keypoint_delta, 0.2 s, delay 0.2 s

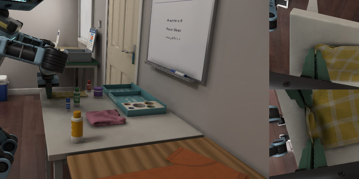R -466 453 1379, -4 97 24, 93 -5 37, 3. L -496 450 1459, 18 94 -27, 93 -7 37, 2. Base. Camera 1248, 2 26 96, 100 -7 0

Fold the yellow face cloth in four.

R503495499497500498505499501 L502495501494500500502500504 B500500500
